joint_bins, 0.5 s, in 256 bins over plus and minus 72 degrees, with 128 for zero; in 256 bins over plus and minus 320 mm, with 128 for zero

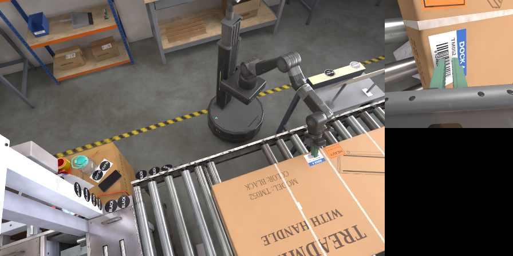R joints 22 52 45 -5 52 -80, 751 -361 892, 46 -26 -85, 74 -42 52, 10. Torso joints 283. Base. Camera 664 -1189 2158, -38 34 -86, 74 67 -6

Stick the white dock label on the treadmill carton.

128 127 128 128 129 128 28 128 128 128 128
